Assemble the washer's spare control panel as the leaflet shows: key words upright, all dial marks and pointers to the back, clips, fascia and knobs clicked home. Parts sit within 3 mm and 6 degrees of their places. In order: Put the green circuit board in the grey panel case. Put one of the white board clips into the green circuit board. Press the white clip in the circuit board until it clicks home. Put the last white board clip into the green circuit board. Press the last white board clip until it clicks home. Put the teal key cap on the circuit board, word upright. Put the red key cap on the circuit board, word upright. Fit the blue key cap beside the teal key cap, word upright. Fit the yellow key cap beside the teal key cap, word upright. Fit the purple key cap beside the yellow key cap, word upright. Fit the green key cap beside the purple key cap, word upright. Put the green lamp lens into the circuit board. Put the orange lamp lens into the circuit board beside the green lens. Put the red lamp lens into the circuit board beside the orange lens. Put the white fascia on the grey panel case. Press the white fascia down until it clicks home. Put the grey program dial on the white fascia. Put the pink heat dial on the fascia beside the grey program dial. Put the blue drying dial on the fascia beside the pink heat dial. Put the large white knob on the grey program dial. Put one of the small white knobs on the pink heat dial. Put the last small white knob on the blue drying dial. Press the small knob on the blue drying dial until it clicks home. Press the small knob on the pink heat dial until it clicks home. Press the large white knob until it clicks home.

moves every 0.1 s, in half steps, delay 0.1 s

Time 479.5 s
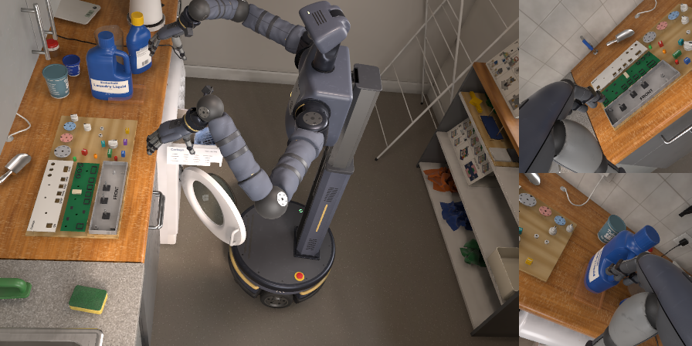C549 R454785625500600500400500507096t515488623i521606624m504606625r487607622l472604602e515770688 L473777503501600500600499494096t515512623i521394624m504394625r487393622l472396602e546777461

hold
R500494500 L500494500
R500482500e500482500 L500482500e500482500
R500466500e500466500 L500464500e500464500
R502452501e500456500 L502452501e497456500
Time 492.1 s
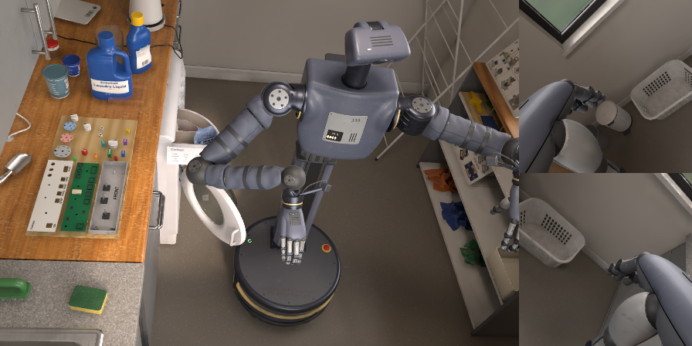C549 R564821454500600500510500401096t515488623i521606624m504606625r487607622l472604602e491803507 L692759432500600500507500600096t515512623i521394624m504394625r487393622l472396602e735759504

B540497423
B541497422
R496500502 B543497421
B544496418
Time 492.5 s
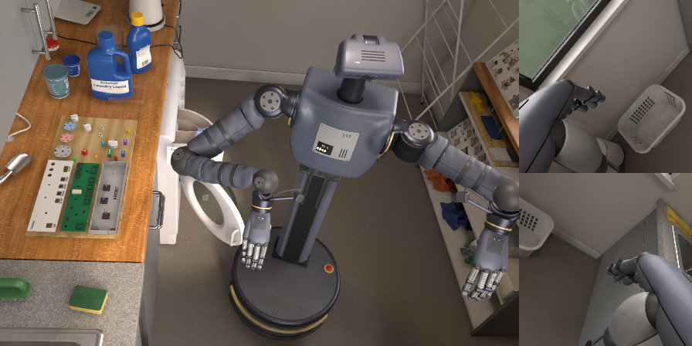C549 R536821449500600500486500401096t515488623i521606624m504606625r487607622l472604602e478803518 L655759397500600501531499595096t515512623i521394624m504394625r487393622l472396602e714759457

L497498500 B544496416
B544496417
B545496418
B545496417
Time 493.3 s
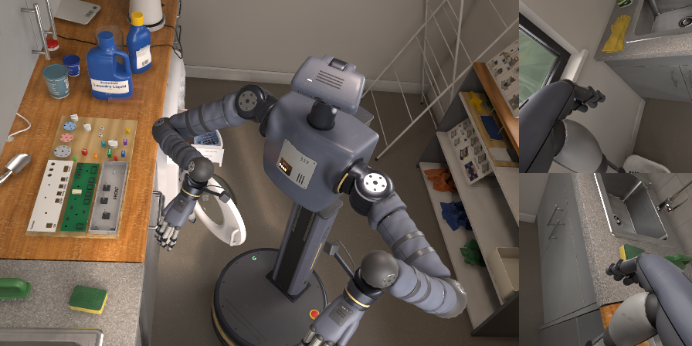C549 R477822461500600500439500421096t515488623i521606624m504606625r487607622l472604602e461803550 L555759356500600501574499568096t515512623i521394624m504394625r487393622l472396602e636759380

B540497425
B539497429
B537497431
B535497433
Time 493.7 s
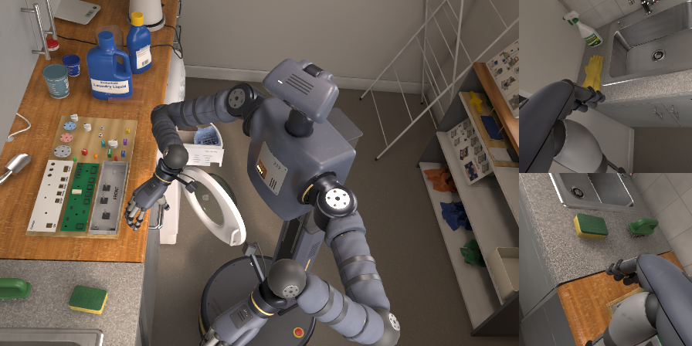C549 R453822478500600500421500438096t515488623i521606624m504606625r487607622l472604602e459803566 L502759357500600501588499547096t515512623i521394624m504394625r487393622l472396602e592759361

B533497438
L503498502 B530497444
B528498449
B525498455
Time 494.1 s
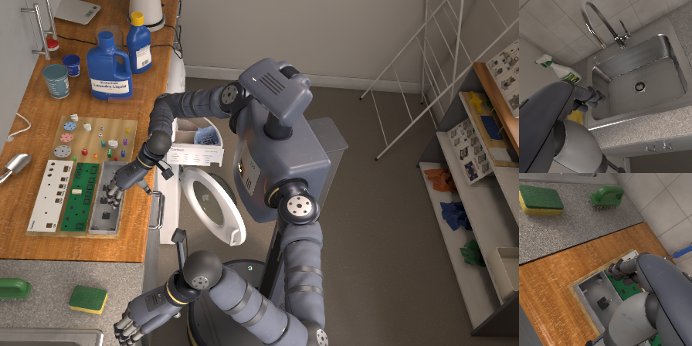C549 R440822491500600500413500452096t515488623i521606624m504606625r487607622l472604602e461803579 L469759364501600500595499532096t515512623i521394624m504394625r487393622l472396602e553759353

B522498460
R501500498 B519498465
B517499472
L503498500 B514499477
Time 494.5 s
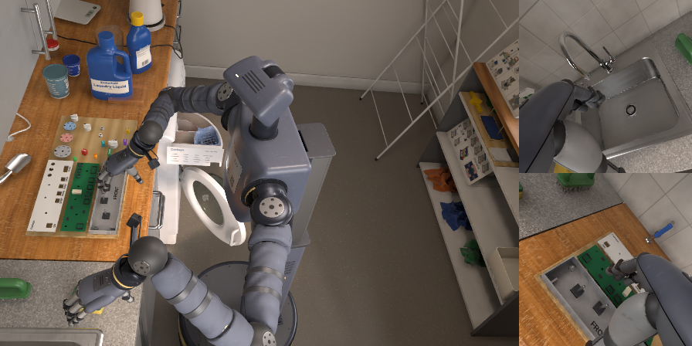C549 R431822502500600500407500463096t515488623i521606624m504606625r487607622l472604602e462803586 L445759373501600500598499521096t515512623i521394624m504394625r487393622l472396602e529759352

B510499482
R504498498 L507500498 B506499487
R504498498 B503499493
L506498499
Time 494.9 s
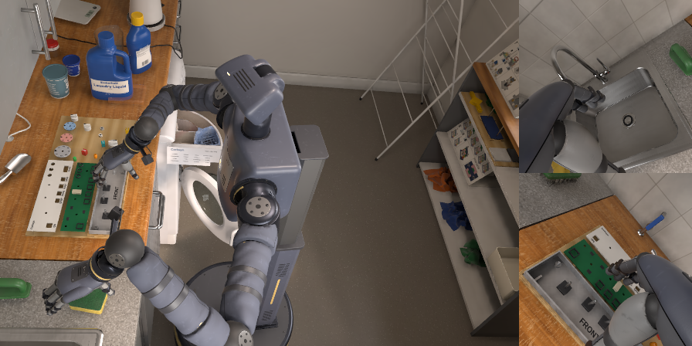C549 R429822505500600500406500465096t515488623i521606624m504606625r487607622l472604602e462804588 L439759375501600500598499518096t515512623i521394624m504394625r487393622l472396602e521759352

hold
hold
hold
hold
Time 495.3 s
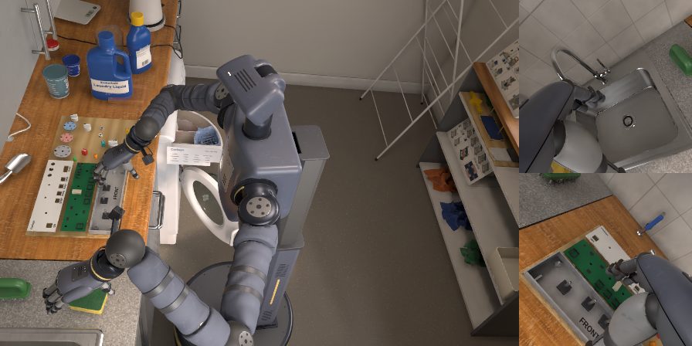C549 R429822505500600500406500466096t515488623i521606624m504606625r487607622l472604602e462804588 L439759375500600500598500518096t515512623i521394624m504394625r487393622l472396602e521759352

hold
hold
hold
Rm500499500 B500500500
Ri498500500m500485500r500492501l500498501
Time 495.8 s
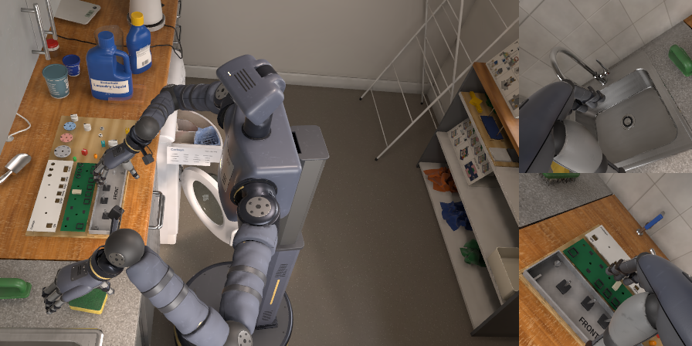C549 R429822505500600500406500466096t515488623i521606624m504606625r487607622l472604602e463804589 L439759375500600500598500517096t515512623i521394624m504394625r487393622l472396602e520759352

Ri496500500m500453485r500462496l502480507
Ri495500500m501445465r502437471l505448498
Rm502457453r502446450l507438471
Ri498500500m502481464r502472451l505458452
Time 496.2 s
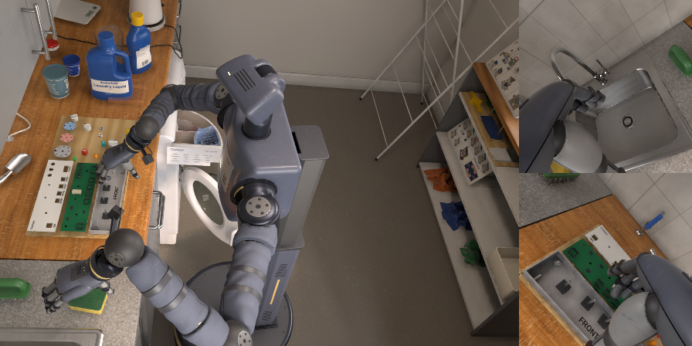C549 R429822505500600500406500466074t515488623i516605624m505549593r489545595l477553600e463804589 L439759375500600500598499517096t515512623i521394624m504394625r487393622l472396602e520759352

Rr501495472
Rm501499494l501499484
Rm500500498r500501497l501500498
R492504501499490504500t500508501i500492501r500500498l500500497
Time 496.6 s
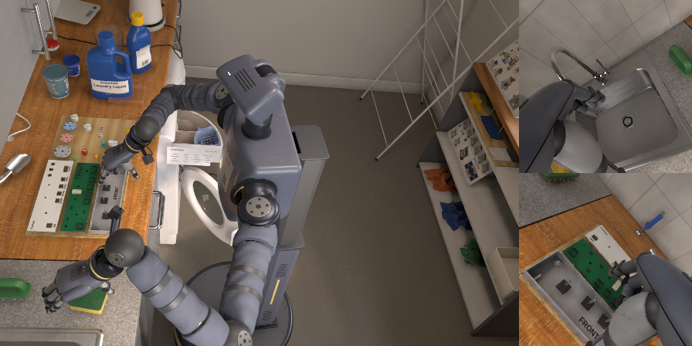C549 R429822505500600500406500466072t515488623i516605624m506544575r490540567l479538562e463804589 L439759375500600500598499517096t515512623i521394624m504394625r487393622l472396602e520759352

R476512504500474510500t500512501i500489501r500500499l500501497
R461522511499460514500t500512501i500488501
R449528514500450520500t500511498i499487492
R443530514500442526500t500511491i500486486
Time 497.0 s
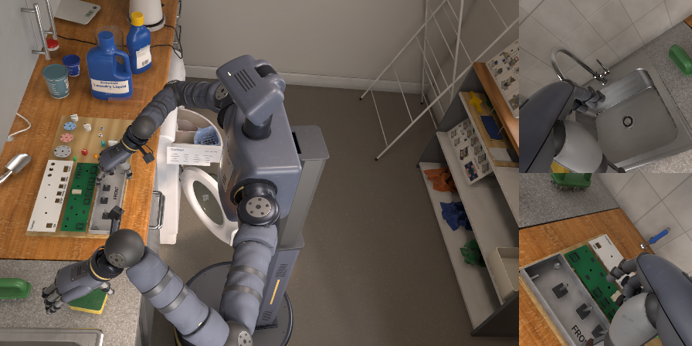C549 R422825506492600499416493446053t515500624i516593625m506544574r490540566l479539560e468800597 L439759375500600500598500517096t515512623i521394624m504394625r487393622l472396602e520759352

R443530512503440525500t501514483i501488483
R443530512506442525500i501490489
R442530513508442526500t500511490i501490496
R442532513511442529500t500511496i501490499
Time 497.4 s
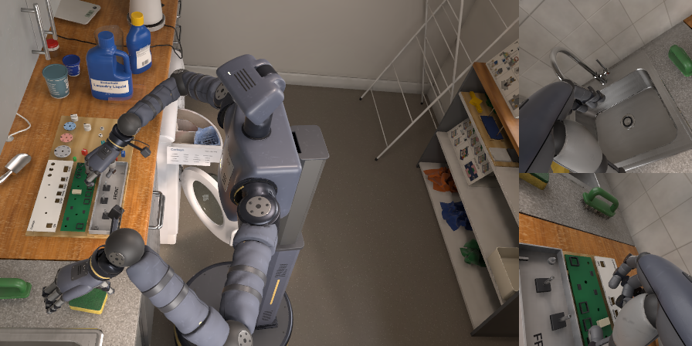C549 R410832509475597496450483415030t517515609i516576608m506544574r490540566l479539560e470794603 L439759375500600500598500517096t515512623i521394624m504394625r487393622l472396602e520759352

R442534513514444528500t501510499i501495500
R442538513515448527500t501508500i501495500
R446542511518450526500t500497499i500498499m500500499r500500499
R458544508516460522500t500496500i500497500m501500500r501500500
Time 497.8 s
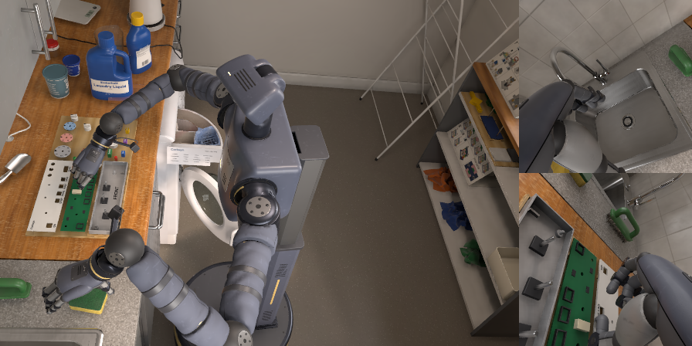C549 R396839512458591492491487401014t517527607i517568608m506544574r490540566l479539560e465792600 L439759375500600500598500517096t515512623i521394624m504394625r487393622l472396602e520759352

R476542504510476513500t500500499m501500500r501500500
R490530503505490506500t500503500m500500501r500500501
Rt500504500m499500500r499500500
Rt500501500i500499500
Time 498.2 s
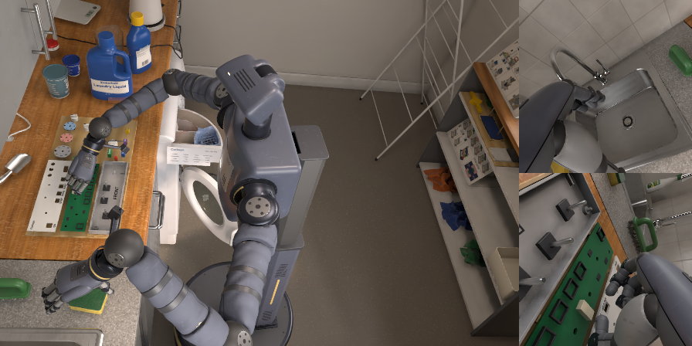C549 R391847512452587491508494400014t517526606i517566608m507543574r491540566l479539560e463794598 L439759375500600500598499517096t515512623i521394624m504394625r487393622l472396602e520759352

R499500502t500503499i500496499m500500497r500500498l500500498
Rt500500499i500499500m501500500r500501500l501500500
R500500500t501501500i500501500m500500501r500500501l500500501
R500506500500498500500r500500501l500500501
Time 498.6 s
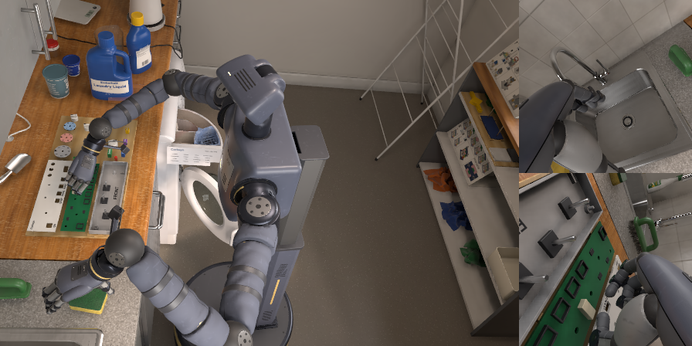C549 R391847513452587491508494400011t517527605i518564607m507543573r490540565l479539559e463794597 L439759375500600500598499517096t515512623i521394624m504394625r487393622l472396602e520759352

R499520502t500501501
R498530499
R498532499
R500526500
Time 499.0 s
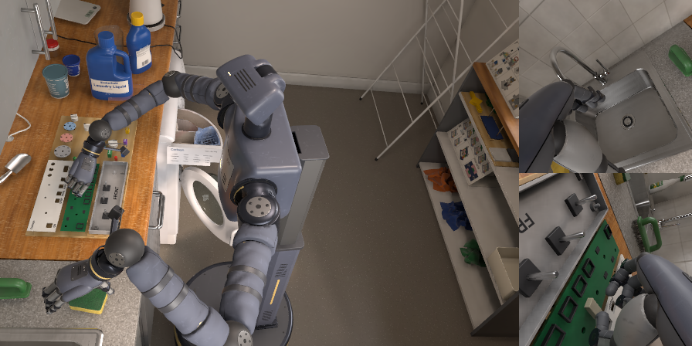C549 R391852512452587491508494401011t517528606i518566608m506543574r490540566l479539560e464796596 L439759375500600500598500517096t515512623i521394624m504394625r487393622l472396602e520759352

R500516500
R500512500
R502510501
R502510501
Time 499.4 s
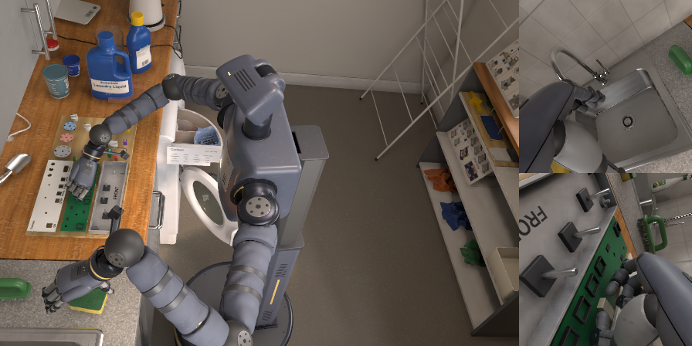C549 R391855512452587491508494401011t516529606i518566608m506543574r490540566l479539560e464797595 L439758375500600500598500517096t515512623i521394624m504394625r487393622l472396602e520759352

R500510500
Rt502499501
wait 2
R502504501t503498502
R502502501t502503502i500496501
Rt501504501i500495500
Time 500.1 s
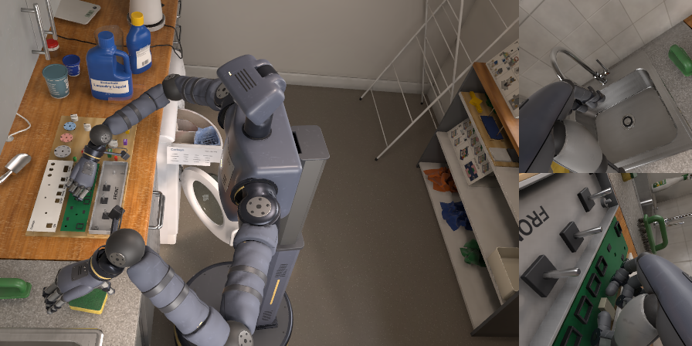C549 R391855512452587491508494401011t516529606i518566608m506543574r490540566l479539560e464797595 L439759375500600500598500517096t515512623i521394624m504394625r487393622l472396602e520759352

R502502501
Rt501503500i501494500
hold
hold
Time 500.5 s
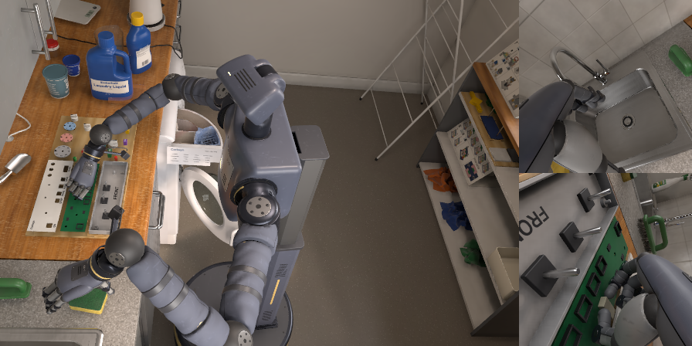C549 R391855513452587491508494401004t517533606i518560608m506543574r490540566l479539560e464797596 L439759375500600500598500517096t515512623i521394624m504394625r487393622l472396602e520759352

Rt501501498i501497498m500500499r500500499l500500499
Rt501506496i501494495m500500497r500500497l501500497
Rt501509495i501491494
R500498500t501506497i501495497m500500497r500500497
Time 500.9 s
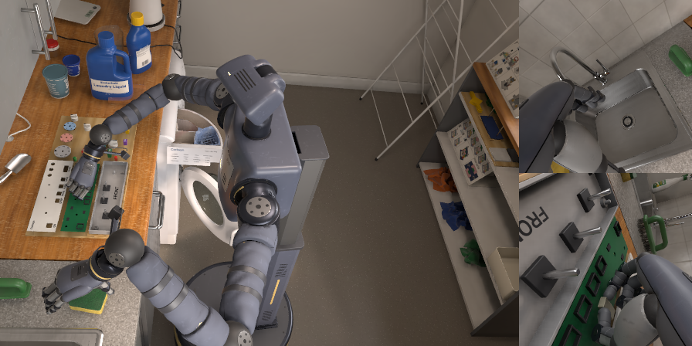C549 R391855513452587491508494401003t517533605i518559607m506543572r490540564l479539557e464797596 L439759375500600500598499517096t515512623i521394624m504394625r487393622l472396602e520759352

R500492500i501493497m500500497r500500497l501500497
R500488500t501502499i501496498m500500497
R500488500t500501499i500497498m500500497r500500497
R500492500m500500497r500500497l500500498
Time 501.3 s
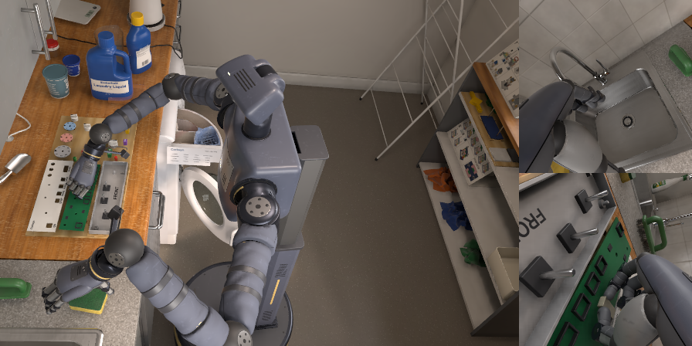C549 R391853513452587491508494401003t518533606i518559607m506543568r490540561l479539555e464797596 L439759375501600500598499517096t515512623i521394624m504394625r487393622l472396602e520759352

Rm500500497l500500498
Rt500503498i501496498m500500497r500501497l500501498
Rt500504498i501495497m500500497
R500496500t500505497i501493496m500501498l500501499
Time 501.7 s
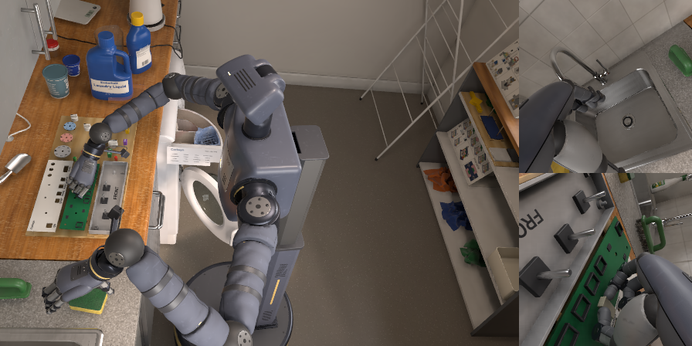C549 R391853513452587491508494401003t518534606i518559607m506544565r491540558l479540552e464797596 L439759375500600500598499517096t515512623i521394624m504394625r487393622l472396602e520759352

R500480500t500506497i501492496m500501498r499501499l500501499
R503462500t501508496i502491495m500501499
R510448500r499501499l500501499
R522446501500500497500t501510495i502489495r500502499e501470521
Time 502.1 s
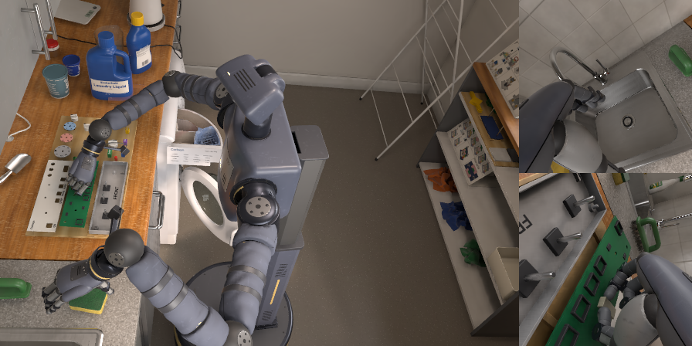C549 R392846513452587491508494401003t518534606i519559607m506545563r490541557l478541551e464794598 L439759375501600500598499517096t515512623i521394624m504394625r487393622l472396602e520759352

R548458504501500496500
R573474503502498494500
R585490505503498492500
R579502505503498492500
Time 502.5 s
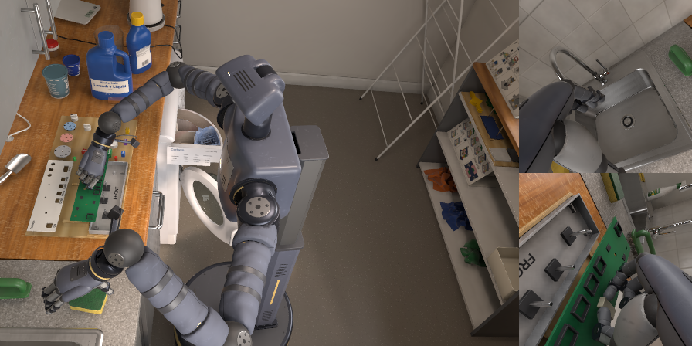C549 R406840513455589492509495401003t518534606i518558608m506545563r490543556l478542551e468789605 L439759375501600500598499517096t515512623i521394624m504394625r487393622l472396602e520759352

R558514504
R534520501502500497500
R514514501
hold
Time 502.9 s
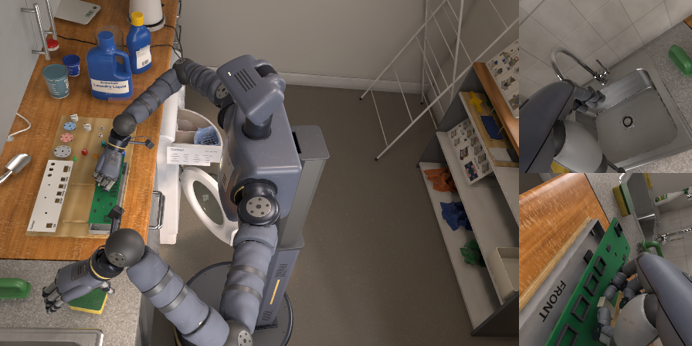C549 R414843514457590493509497400003t518534606i518558608m506545563r490543556l478542551e472788607 L439759375500600500598499517096t515512623i521394624m504394625r487393622l472396602e520759352

hold
hold
R501504498498500499500
R503510500498500496500
R503512500
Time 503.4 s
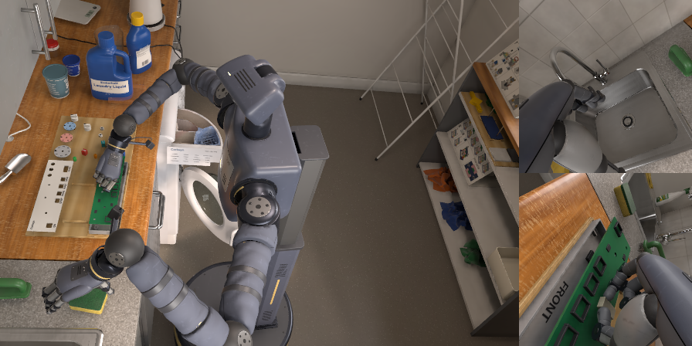C549 R415844514459591493509496400003t518534606i518558608m506545563r490543556l478542551e472789607 L439759375500600500598500517096t515512623i521394624m504394625r487393622l472396602e520759352

R500510500
R500512500
R500514500
R500516500
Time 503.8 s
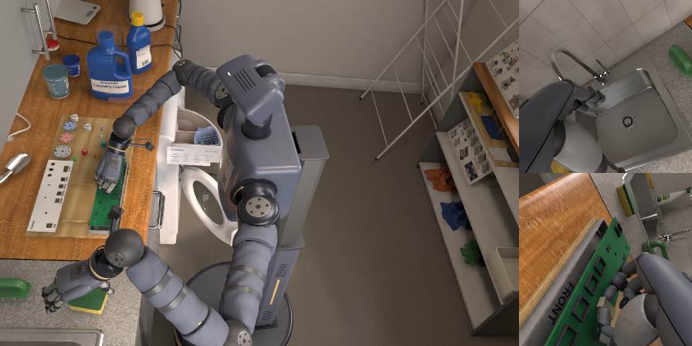C549 R415847514459591493509496401003t518534606i518558608m506545563r490543556l478542551e472790607 L439759375500600500598499517096t515512623i521394624m504394625r487393622l472396602e520759352

R502516501
R502518501
R500516500
R500516500
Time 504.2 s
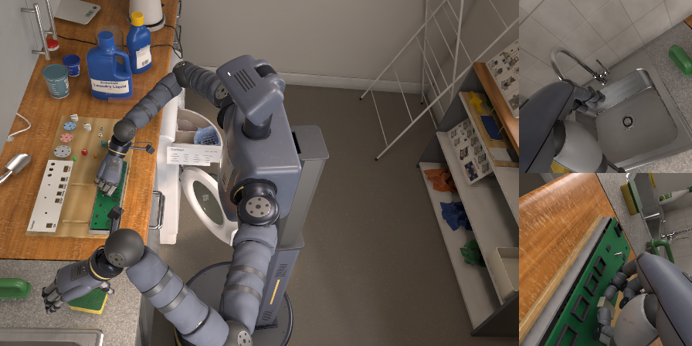C549 R415851514459591493509496400003t518534606i518558608m506545563r490543556l478542551e472791606 L439759375500600500598500517096t515512623i521394624m504394625r487393622l472396602e520759352

R500516500
R500510500
hold
R500502500
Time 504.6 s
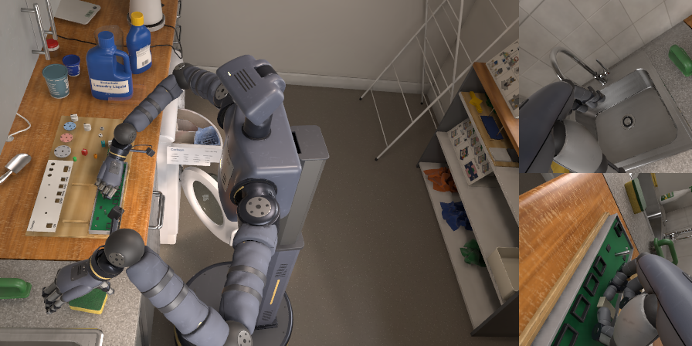C549 R415853514459591492509496401003t518534606i518558608m506545563r490543556l478542551e472792606 L439759375500600500598500517096t515512623i521394624m504394625r487393622l472396602e520759352

hold
Rt500508496i502491495
Rt500503499i501497499
Rt500499500i500501500
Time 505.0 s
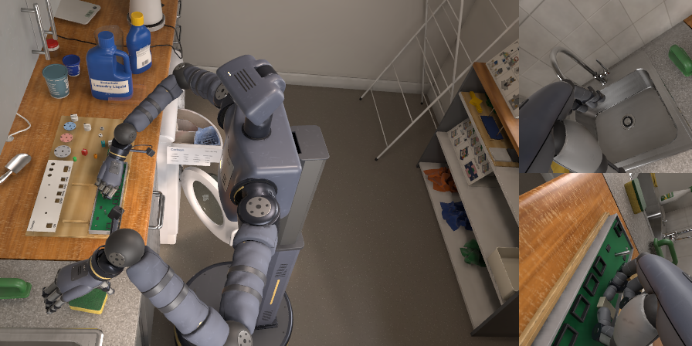C549 R415853514459591492509496401003t518534606i518558608m506545563r490543556l478542551e472792606 L439759375500600500598500517096t515512623i521394624m504394625r487393622l472396602e520759352

Rt500497500i499502500
Rt500496501i499504499
Rt500496500
Rt500498500
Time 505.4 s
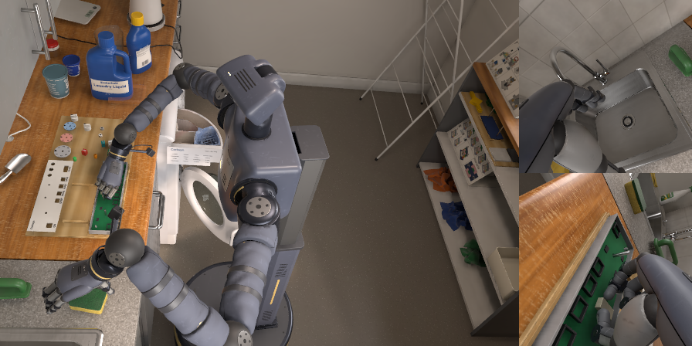C549 R415853514459591492509496401008t517530607i518561608m506545563r490543556l478542551e472792606 L439759375500600500598500517096t515512623i521394624m504394625r487393622l472396602e520759352

hold
hold
R498498499
R498490499
R500470500
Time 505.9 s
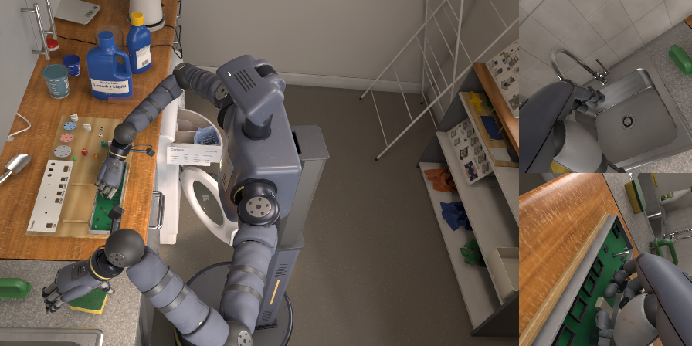C549 R415852514459591492509496401010t518529607i518563608m506545563r490543556l478542551e472792606 L439759375500600500598500517096t515512623i521394624m504394625r487393622l472396602e520759352

R499454504
R493454522504496498500
R487464546510490497500t500501500i500501501m500499504r500499504l500499503
R479480573513484493500i500501500m500498507
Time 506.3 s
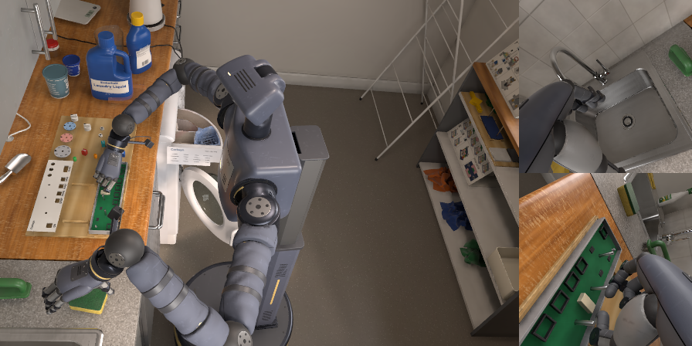C549 R413843519460591494513499401010t518529607i518563608m506544564r490543557l478541551e472786609 L439759375500600500598500517096t515512623i521394624m504394625r487393622l472396602e520759352

R475490592515480491500i500502500m500498508r500498507l501498506
R471496599516478489500m500500506
R473500600519476489500t500499500m500501504r500501503l500500503
R470498601519476489500m500501503r500500502l500500502
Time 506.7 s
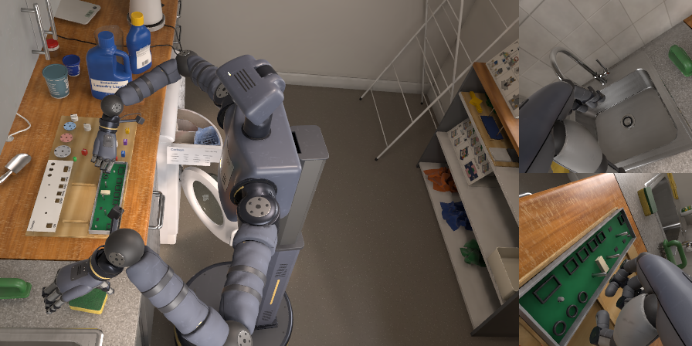C549 R408842540467595499529509405009t518530607i518565608m506543572r490541563l479540557e474781611 L439759375500600500598500517096t515512623i521394624m504394625r487393622l472396602e520759352

R470500601517476488500r500500502l500500502e488486496
R472500602517476488500r500499502e483488492
R471500604517476488500e475492486
R471500604517476488500r500499501
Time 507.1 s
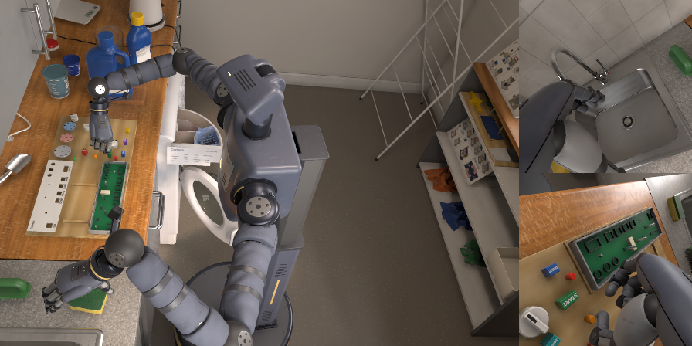C549 R402842563475597505547517413010t518529607i518565608m506543574r490541565l479539559e470779610 L439759375500600500598499517096t515512623i521394624m504394625r487393622l472396602e520759352

R472502602517476488500
R473504598515478487500
R472506592514478488500
R477514579513482490500
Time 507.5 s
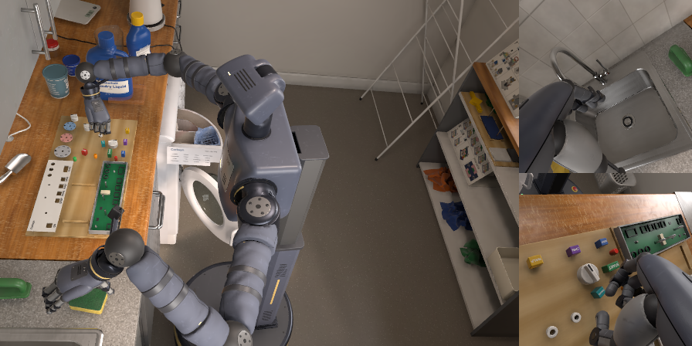C549 R396842586483598511564519426010t518529607i518565608m506543574r490540566l479539559e462779604 L439759375500600500598500517096t515512623i521394624m504394625r487393622l472396602e520759352

R485524559512486491500
R491534531
R497536510
R499524502
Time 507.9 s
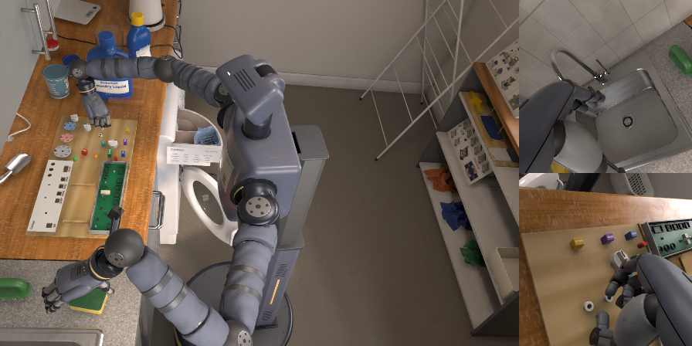C549 R394848592486598514568520429010t518529607i518565608m506543574r490540566l479539559e457781598 L439759375500600500598500517096t515512623i521394624m504394625r487393622l472396602e520759352

hold
hold
hold
R500514500
R502528501
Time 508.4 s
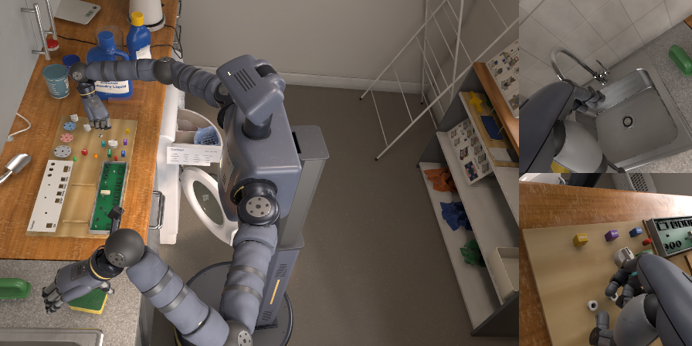C549 R394850592485598514568520429010t518529607i518565608m506543574r490540566l479539559e457782597 L439759375500600500598500517096t515512623i521394624m504394625r487393622l472396602e520759352

R503532500
R500528500
R500522500
R500516500
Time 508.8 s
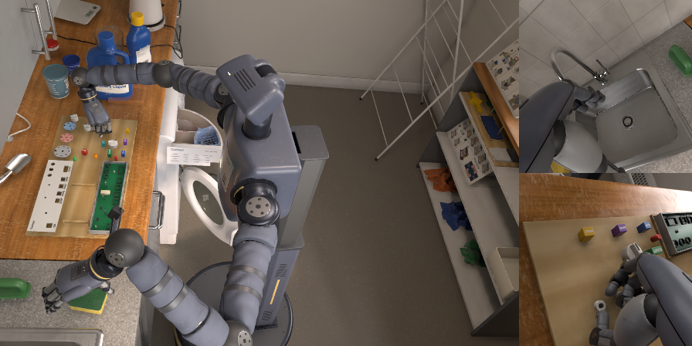C549 R394857593486598514568520429010t518529607i518565608m506543574r490540566l479539559e456785595 L439759375500600500598499517096t515512623i521394624m504394625r487393622l472396602e520759352

hold
R500504500
hold
Rt500504500i500497501
Rt500505500i500496501
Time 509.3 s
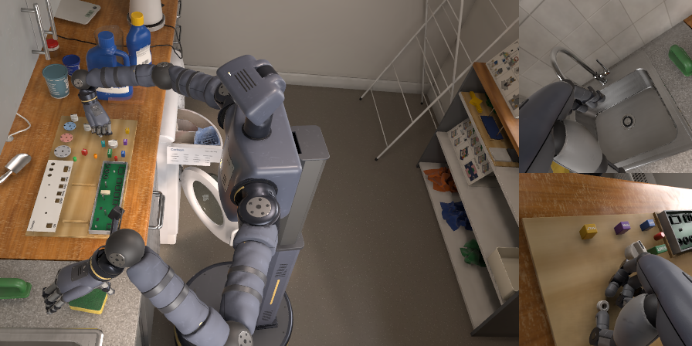C549 R395857592486598514568520429010t518529607i518564607m506543574r490540566l479539559e456785595 L439759375500600500598500517096t515512623i521394624m504394625r487393622l472396602e520759352

R499504502503500500500
Rt500499500i500496501
Rt500500499i500499499r500500499
Rt500502498i500497498m500500497r500500497l500500498
